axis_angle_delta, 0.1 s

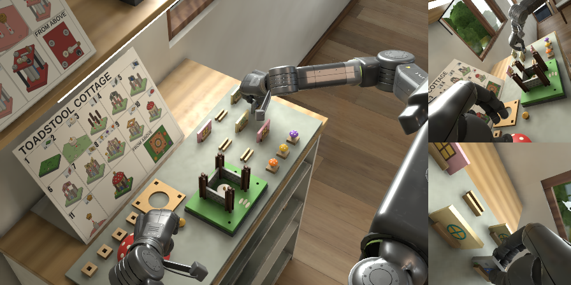R 536 -322 905, 0 -42 -91, 100 0 0, 2, tips 15 39 125, 24 56 126, 7 56 125, -10 40 64, -21 39 58. L 430 254 1042, 13 -28 -95, -40 86 -31, 21, tips 15 -29 125, 24 -65 126, 7 -65 125, -10 -40 66, -22 -39 60. Base. Camera 41 686 2014, 35 -55 -76, -84 -54 0

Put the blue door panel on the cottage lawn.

right position: 0.1 0.0 1.0; gripper: 0.0; thumb: 0.1 0.9 -0.3; index: -0.1 -0.6 -0.2; middle: 0.0 -0.5 -0.2; ring: 0.0 0.0 -0.3; little: 0.0 0.0 -0.2
left position: 0.0 0.0 0.0; gripper: 2.1; index: 0.0 0.1 0.0; ring: 0.0 -0.1 -0.1; little: 0.1 0.0 0.0
base: 0.0 0.0 0.0
